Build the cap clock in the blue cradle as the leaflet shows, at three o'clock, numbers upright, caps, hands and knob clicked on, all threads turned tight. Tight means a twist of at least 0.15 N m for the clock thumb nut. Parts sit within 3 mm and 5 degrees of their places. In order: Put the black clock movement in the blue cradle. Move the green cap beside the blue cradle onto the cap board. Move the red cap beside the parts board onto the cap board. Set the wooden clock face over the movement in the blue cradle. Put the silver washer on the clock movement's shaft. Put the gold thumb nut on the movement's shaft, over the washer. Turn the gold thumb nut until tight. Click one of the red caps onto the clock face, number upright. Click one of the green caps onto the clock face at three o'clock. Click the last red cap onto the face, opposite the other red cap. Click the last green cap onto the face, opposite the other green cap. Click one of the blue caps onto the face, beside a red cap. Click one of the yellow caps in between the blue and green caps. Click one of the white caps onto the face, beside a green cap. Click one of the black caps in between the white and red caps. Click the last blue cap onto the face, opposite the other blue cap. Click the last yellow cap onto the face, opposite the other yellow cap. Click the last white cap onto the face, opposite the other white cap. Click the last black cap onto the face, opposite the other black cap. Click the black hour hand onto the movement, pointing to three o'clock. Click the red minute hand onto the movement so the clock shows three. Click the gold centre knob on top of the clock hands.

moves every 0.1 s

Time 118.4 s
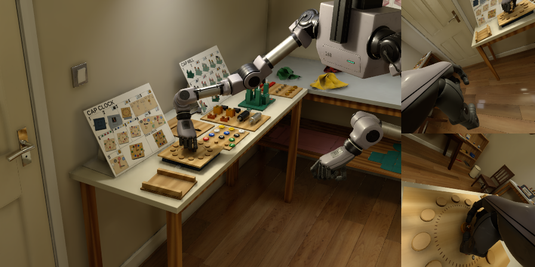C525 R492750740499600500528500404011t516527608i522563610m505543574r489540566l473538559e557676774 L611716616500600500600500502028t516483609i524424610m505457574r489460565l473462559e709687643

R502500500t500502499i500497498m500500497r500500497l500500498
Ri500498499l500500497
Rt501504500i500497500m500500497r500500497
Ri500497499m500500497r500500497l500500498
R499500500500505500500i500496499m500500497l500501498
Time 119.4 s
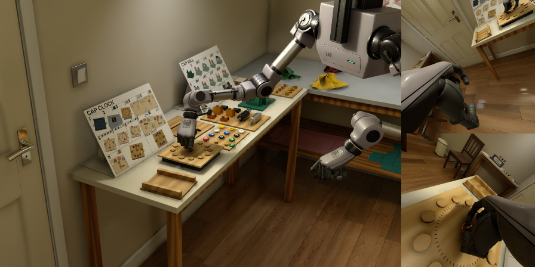C525 R491750741500600501467501406009t515528608i522561609m505544567r488541560l473539554e571690783 L612716616500600500600500502028t516483609i524424610m505457574r489460565l473462559e709687643

R501502502499557500500
R501502502499558501500t501507497i499493497m500501498r500501497l500501498
R502502502500558501500
R502502502501557500500t501507498m500500497
R502502501501558500500
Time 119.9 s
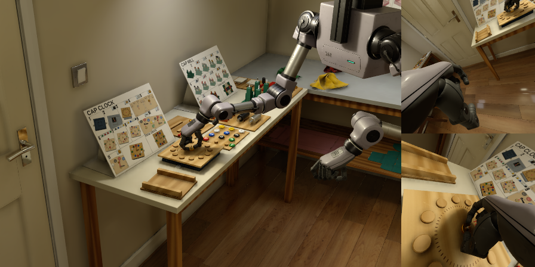C525 R492750742501600500402501482010t515528608i522561609m505545564r488542557l472540552e591700777 L612716616500600500600500502028t516483609i524424610m505457574r489460565l473462559e709687643

R503502501501557501500
R503502500501557501500
R503502500501558500500
R503502499501558500500
R503502499501556500500t501505498i500495497r500500499l500500499
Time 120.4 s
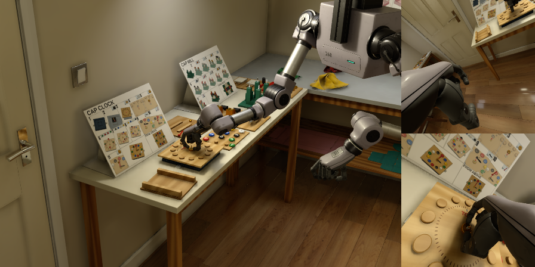C525 R492750742500600499435500576009t515529608i522561609m505545563r488542557l472540552e586693758 L611716616500600500600500502028t516483609i524424610m505457574r489460565l473462559e709687643

R503502499501549499500t501502499i500498499
R502502499501541499500t501500500i500501500r500500501l500500501
R502501499501535499500t500499500r500500501l500500501
R502501499501510499500t500498501
R501500500500482499500i500501500
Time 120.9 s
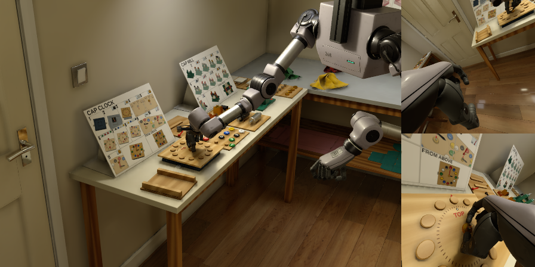C525 R493750741500600500478500597011t515527608i522563609m505545563r488542557l472540552e569677747 L611716616499600500600501502028t516483609i524424610m505457574r489460565l473462559e709687643

R503502502500466500500t500496500i500504500m500500502r500499501l500499501
R500501502500457500500i500506500
R498500501500448500500
R498499501500443501500m500499504r500499503l500499503
R499500501500443501500t501500500m500499506r500499505l500499504
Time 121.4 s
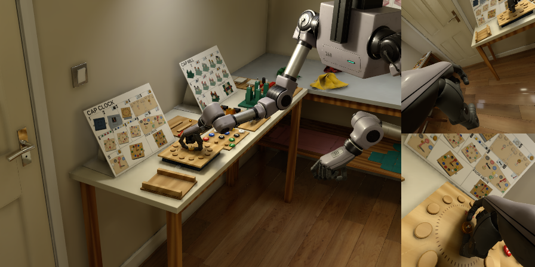C525 R493751742501600500411501545017t515524608i523569609m505544567r488541559l473539554e588696761 L612716616500600500600500501028t516483609i524424610m505457574r489460565l473462559e709687643

R498499500500443501500t501501500m500499507r500499506l500499504
R497499500499442501500i500499500m500500505r500499505l500499504
R497499500499442500500m500500504
R498499499499442500500r500500502
R498498497499443500500t500504500i500497500
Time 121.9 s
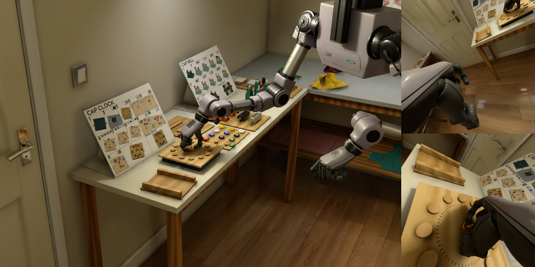C525 R492751741500600502416501445016t516525608i523568609m505543574r489540566l473537559e589699779 L612716616500600500600500501028t516483609i524424610m505457574r489460565l473462559e709687643

R498498497498443500500t500507500i500496500
R499498498498443500500t500509500i500496500
R499498499499444499500t500497500i500496500
R499498498499450499500i500496500
R499498497499458499500t500498499i500498499
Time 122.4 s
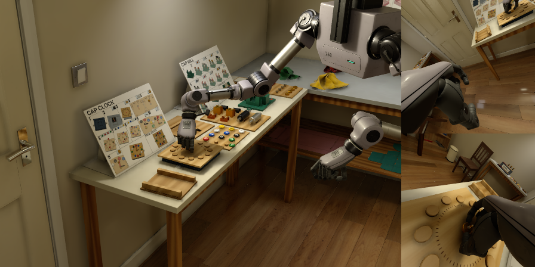C525 R491751740499600501498501400012t516526608i522562610m505543574r489540566l473538559e568687782 L611716616500600500600500502028t516483609i524424610m505457574r489460565l473462559e709687643

R500499499499463499500t500504499i500497498m500500498r500500498l500500498
R501499500499480499500t501507498i500496497m500500497r500500497
R500498500500508499500m500500497l500500497
R501501501501527499500t500505499i500495499m500500497r500500497
R501501501500536500500t500504499i499496499m500500497r500500497l500500498
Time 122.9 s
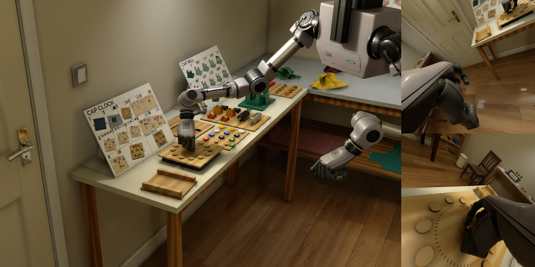C525 R491750740500600501504501400009t515528608i522562608m505543571r489540563l473538556e564683779 L612716616500600500600500501028t516483609i524424610m505457574r489460565l473462559e709687643

R500501501499546500500t501505499i500495499m500500497l500500498
R501502502499554500500m500500497r500500497l500500498
R501502502500557500500t502506498i500495498m500500497l500501498
R501502502500558501500m500500497r500501497l500501498
R502502502500558501500m500500497l500501498
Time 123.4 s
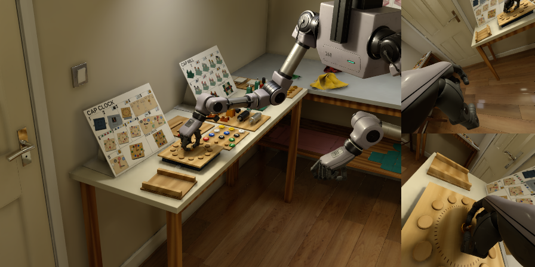C525 R491750741501600500415501447009t515529608i522562609m505544565r488541558l473538553e586698782 L612716616500600500600500502028t516483609i524424610m505457574r489460565l473462559e709687643

R502502501500557501500r500501498l500501498
R502502501501557501500
R503502500501557500500m500501499r500501499l500501499
R503502500501556500500
R503502500501557500500
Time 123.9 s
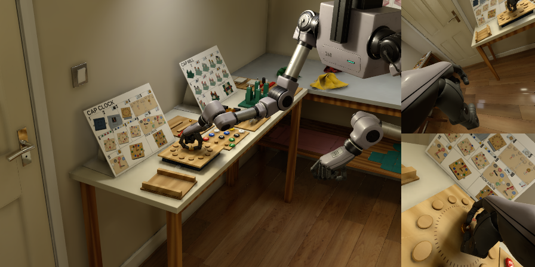C525 R492750742501600499411501546009t515529608i522562609m505544563r488542556l472540551e591698764 L611716616500600500600500502028t516483609i524424610m505457574r489460565l473462559e709687643

R503502499501558500500
R502501499501556500500t501504499i500496499r500501500
R502501499501546500500t501501500i500499500r500501500
R502502499501539500500t501500500i500501500r500499500
R502501499501531499500t501499500r500499500
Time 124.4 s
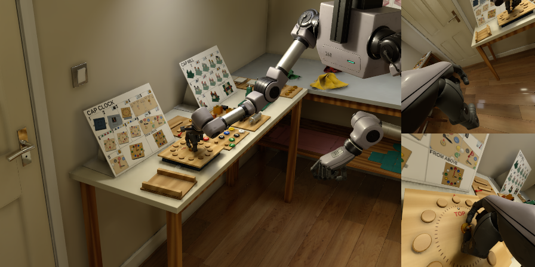C525 R493750741499600499478500598010t515528608i522562608m505544563r488542556l472540551e573682749 L611716616500600500600500502028t516483609i524424610m505457574r489460566l473462559e709687643

R501501499501507499500t500498500i500502500
R500500500500481500500t500498500
R502502502500467500500t500496500i500505500m500499503r500499503l500499502
R500500502500457500500t500498501i500505501m500499504r500499504l500499503
R497499501500449500500
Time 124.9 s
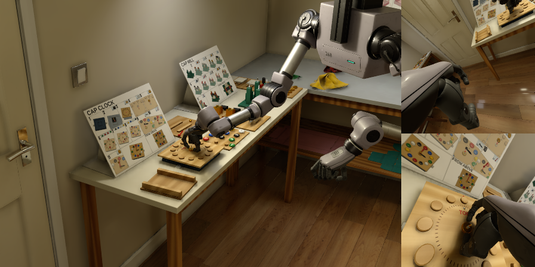C525 R493751741501600500444501583015t515525608i523567609m505544566r488541559l473539553e581689754 L612716616500600500600500502028t516483609i524424610m505457574r489460565l473462559e709687643

R498500501500444500500m500500505r500499504l500499504
R499500501500443501500m500500506r500499505l500499504
R498499500499443501500l500499504
R497499500499442501500m500500503r500500503l500500503
R497499499499442501500t501500500m500500502l500500502
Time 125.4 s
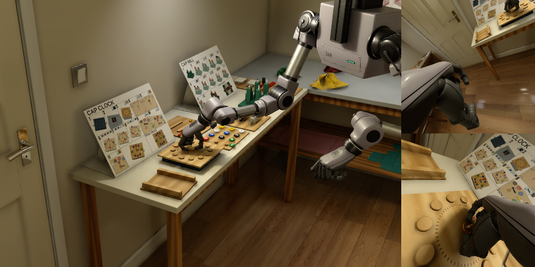C525 R492751742501600501401501484016t515525609i523568609m505543573r489540565l473538559e592700772 L612716616500600500600500501028t516483609i524424610m505457574r489460565l473462559e709687643

R498499499499443500500r500500501
R498498498499443500500r500500501
R498498498498442500500
R499498497498443499500
R499498498499444499500t500501500i500499500
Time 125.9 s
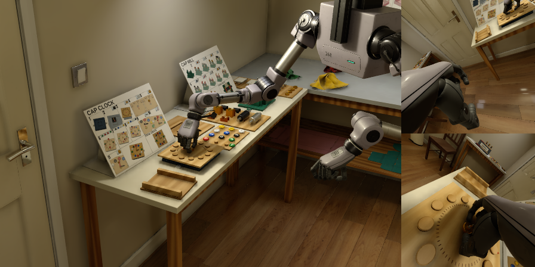C525 R492751741500600502464501407016t516525609i523568609m505543574r489540566l473538559e578694784 L612716616500600500600500502028t516483609i524424610m505457574r489460565l473462559e709687643

R499498498499451499500t500504500i500496500
R499498498498459499500t500505500i500495500
R500499498499465499500i500495500
R501498498500473499500t500498499i500495500
R501498498500486499500t500498499i500499499
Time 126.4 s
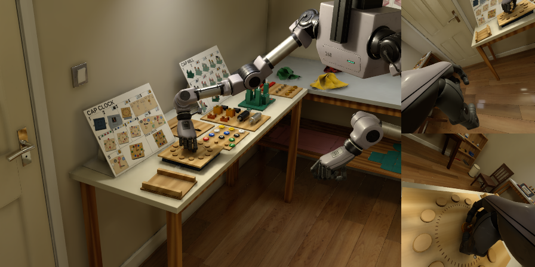C525 R491750740499600500528500404011t516527609i522562610m505543574r489540566l473538559e557676774 L611716616500600500600500502028t516483609i524424610m505457574r489460566l473462559e709687643

Rt500502498i500498498m500500499r500500499l500500499
Rt500505498i500496497m500500497r500500497l500500497
Rt500504499i500497499
R500500500500506500500i500497500m500500497r500500497
R499500501500519500500m500500497r500500497l500500498
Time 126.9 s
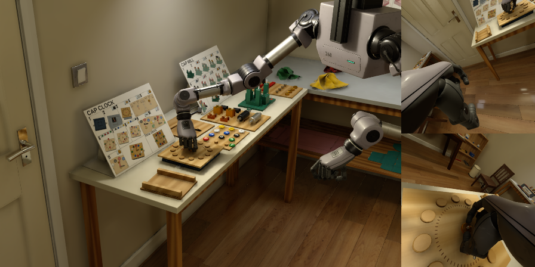C525 R492750740500600500526500404009t516528608i522562608m505543571r489540563l473538557e557675774 L611716616500600500600500502028t516483609i524424610m505457574r489460565l473462559e709687643

R500501501500530500500t500504499i500496499m500500497l500500498
R501501502500534500500m500500497r500501498l500501498
R501501502500543500500
R500502502500553500500t502504499m500501498r500501498l500501499
R501502502499556501500t502506498i500494498m500501498r500501498l500501498
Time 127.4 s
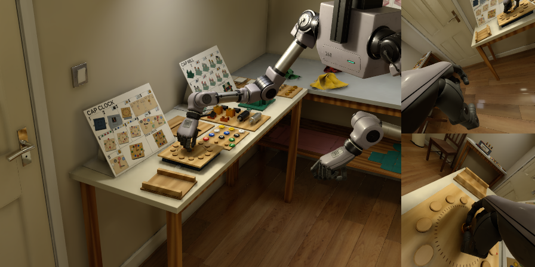C525 R491750741501600501456501410009t515529608i522561609m505544567r488541560l473539554e576693784 L612716616500600500600500502028t516483609i524424610m505457574r489460566l473462559e709687643

R501501502499556501500
R502501502500558501500t501507498i499493497m500500498r500501498l500501498
R502502501500557501500
R502502501500557501500m500501498r500501498
R503502501501557500500
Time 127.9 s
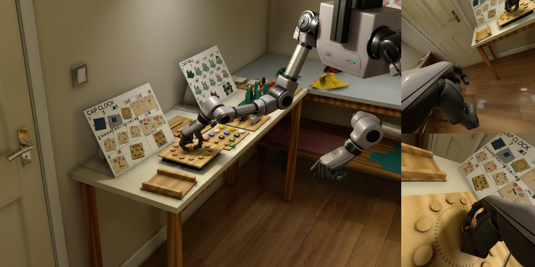C525 R492750742501600499400501492009t515529608i522561609m505545564r488542557l472540552e592700773 L612716616500600500600500502028t516483609i524424610m505457574r489460565l473462559e709687643

R503502500501558500500
R503502500501558500500
R503502499501558500500
R503502499502556500500t502505499i500495498l500500499
R503502499501549500500t501502500i500498500l500500499
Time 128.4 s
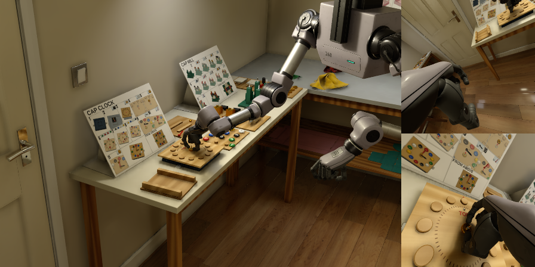C525 R493750742500600499451500587010t514529608i522561609m505545563r488543556l472540551e581690754 L611716616500600500600500502028t516483609i524424610m505457574r489460565l473462559e709687643

R502502499501540500500t501500500i500501500l500500501
R502502499501534499500t500499500l500500501
R502501499501513499500t501499500i500501500
R501500500500486499500t500498500i500501500
R503502502500469499500t500496500i500504500m500499502r500499502l500499501
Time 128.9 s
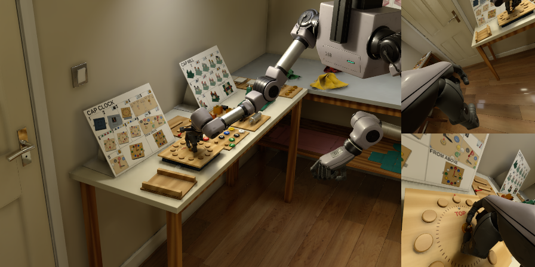C525 R493751741500600500468500595012t514527608i522563609m505545563r488543556l472540552e572681748 L612716616500600500600500501028t516483609i524424610m505457574r489460566l473462559e709687643

R501500502500459500500i500506500
R498499501500450500500
R498500501500445501500t501500500i500502500m500499504r500499504l500499503
R498500501500443501500m500500506r500499505l500499505
R498500500499443501500m500500506r500499505
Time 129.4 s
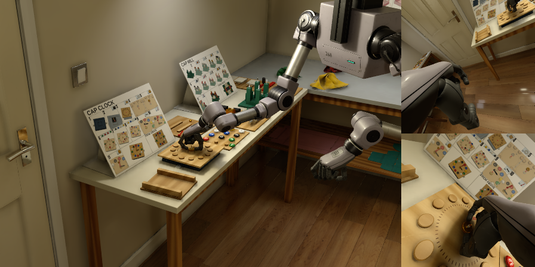C525 R493751742501600501404501529016t515525608i523568609m505544570r489541562l473538556e590697763 L612716616500600500600500501028t516483609i524424610m505457574r489460565l473462559e709687643

R497499500499443501500m500500505r500499504l500499504
R497499500499443500500r500499503
R498499499499442500500m500500502
R498498498499443500500r500500501
R498498498498443500500m500500501
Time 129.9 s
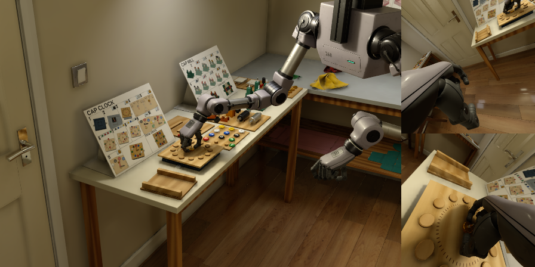C525 R492751741500600502426501432016t515525608i523568609m505544574r489540566l473537559e587698781 L612716616500600500600500502028t516483609i524424610m505457574r489460565l473462559e709687643

R498498498498443499500
R499499498499442499500
R499498497498449499500
R500498497498458499500
R500498499499464499500
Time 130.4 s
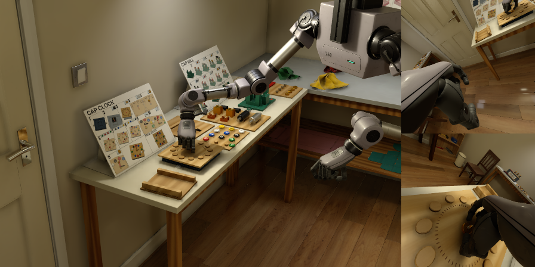C525 R492751740499600501502501400016t515525608i523568609m505544574r489540566l473537559e565684780 L612716616500600500600500502028t516483609i524424610m505457574r489460565l473462559e709687643

R501498499500471499500
R501498498500483499500
R501499499500494499500
hold
hold
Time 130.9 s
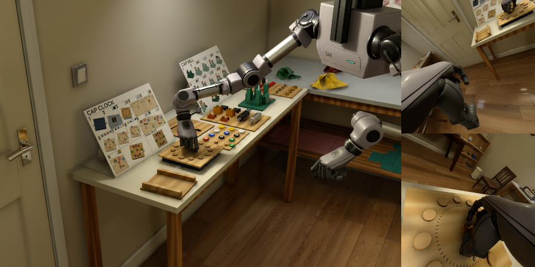C525 R492751740500600500530500404016t515525608i523568609m505544574r489540566l473537559e555674772 L612716616500600500600500502028t516483609i524424610m505457574r489460565l473462559e709687643

R500500501t501502500i500498500
R501500501t501504500i500495500
hold
Rt500503500i500495500
Rt500498500i500495500
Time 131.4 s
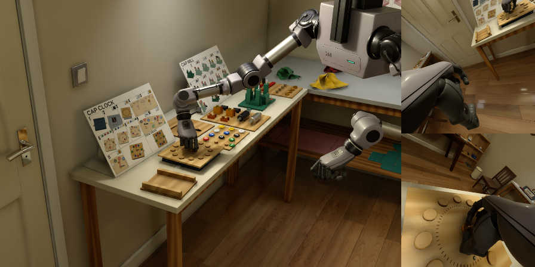C525 R492750740500600500529500404010t516528608i522562609m505544574r489540566l473537559e556674773 L611716616500600500600500502028t516483609i524424610m505457574r489460565l473462559e709687643

Rt500497500i500495500
Rt500499500i500500499
R500501501500503500500t500504499i500498498m500500499r500500499l500500499
R499501501500514500500m500500497r500500498l500501498
R499500501500526500500t500504499i499496499r500500497l500500498
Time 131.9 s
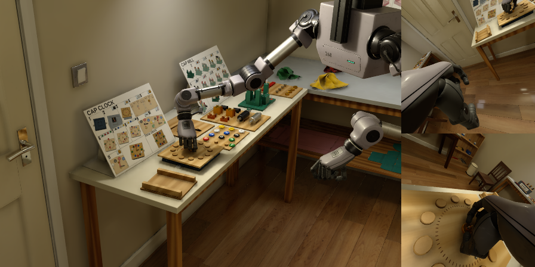C525 R492750740500600500516500401010t515528608i522561609m505544572r489540564l473538558e559678775 L611716616500600500600500501028t516483609i524424610m505457574r489460566l473462559e709687643

R500500501500533500500t501504499i500495498m500500497r500500497l500500498
R500501501500534500500t501505499i499493498m500500497l500500498
R499501501500534501500t502506498m500500497r500501498
R500501502500534501500t502507498i499492497l500501498
R500501502499534501500
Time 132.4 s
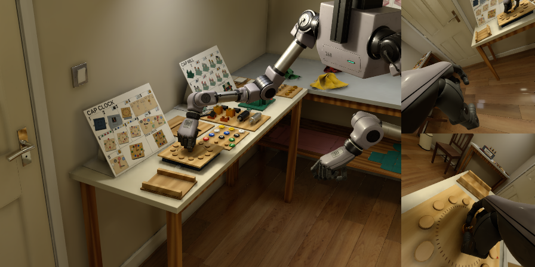C525 R492750740500600501462501408009t514528608i522561610m505544568r489541561l473538555e576692785 L612716616500600500600500502028t516483609i524424610m505457574r489460565l473462559e709687643

R500501502500534500500t502508498i499491496
R500501502500535500500t503509497i499490495r500500499
R500502502500535501500m500500499
R500502503500534501500t504510496i499489494
R500502503501533500500
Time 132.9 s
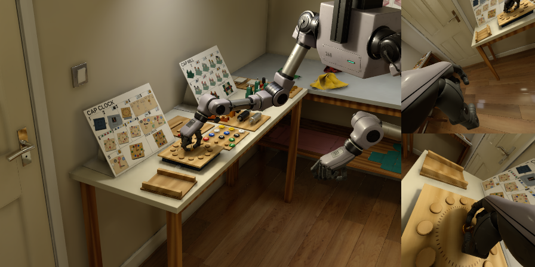C525 R492750741500600499412500452009t513528608i522561610m505544567r488541560l473539555e588699781 L612716616500600500600500502028t516483609i524424610m505457574r489460566l473462559e709687643

R500501502501525500500t505511496i499488493m500500499r500501499l500500499
R501501502501517500500
R501501502501513500500t506513495i499487492l500501499
R500500501500498500500
Rt506514494i499485491m500500499r500500499
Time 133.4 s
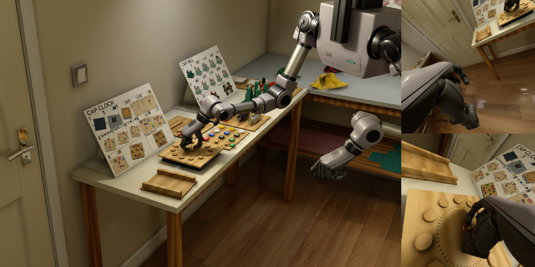C525 R492750741500600499405500468009t514528608i522561610m505544567r488542559l472539553e591700776 L612716616500600500600500501028t516483609i524424610m505457574r489460565l473462559e709687643

hold
Rt505515494i499484490m500501498r500500499l500500499
Rt505516493i499483489
R500500501500502500500
R500500501500508500500t505517492r500501499
R500500501500515500500t506518492i499482488m500500499l500501499
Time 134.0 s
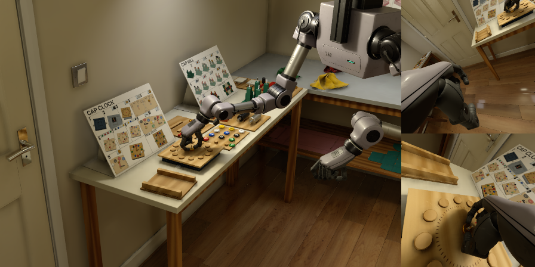C525 R492750741500600499404500471009t513528608i522561610m505545565r488542558l472539552e591700776 L612716616500600500600500502028t516483609i524424610m505457574r489460565l473462559e709687643

R500500502500519500500
R500500502500520500500t508519491i499481487r500500499
R501500502501519500500
R501500502501519500500
R501500502500520500500
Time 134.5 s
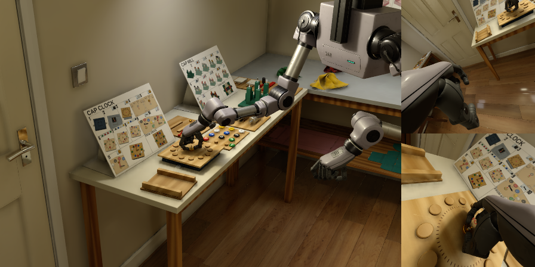C525 R492750741500600499400500502009t512529608i522561610m505545564r488543556l472540552e592699770 L612716616500600500600500502028t516483609i524424610m505457574r489460565l473462559e709687643

R501500502500520500500
R501500502501520500500
R501500503501518500500
R502500504501511500500
hold
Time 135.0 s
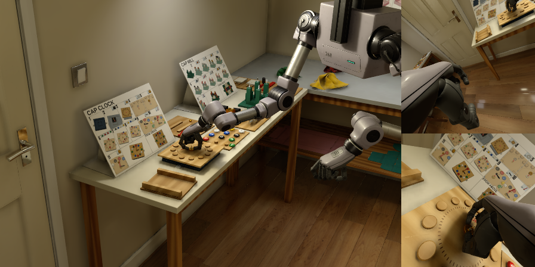C525 R492750740500600499406500535008t512529608i522560610m505545564r488543556l472540552e591698764 L611716616500600500600500502028t516483609i524424610m505457574r489460565l473462559e709687643

hold
R501500502500500500500
hold
hold
Rt509519491m500500499r500500499l500500499
